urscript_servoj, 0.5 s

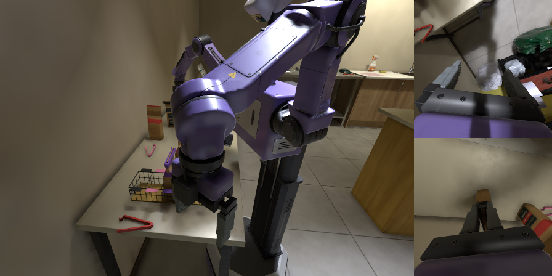R joints 152 34 -62 86 33 -60 -53, 279 -703 1007, 5 -1 -100, 14 99 0, 21. L joints 170 11 -21 104 14 -74 32, 440 419 1138, 0 0 -100, -51 86 0, 94. Torso joints 786. Base. Camera 509 655 1440, -28 -84 -47, -95 31 2
servoj([2.6555, 0.5890, -1.0877, 1.5082, 0.5828, -1.0546, -0.9272]) # right
rq_move(199) # right
servoj([2.9600, 0.1893, -0.3705, 1.8129, 0.2395, -1.2841, 0.5525]) # left
rq_move(0) # left
set_torso([0.786])
set_base([0.000, 0.000, 0.0000])

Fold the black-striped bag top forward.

servoj([2.6225, 0.5973, -1.0691, 1.4987, 0.5736, -1.0499, -0.9132]) # right
rq_move(225) # right
servoj([2.9589, 0.1892, -0.3701, 1.8119, 0.2397, -1.2843, 0.5529]) # left
set_base([0.000, 0.000, 0.0005])
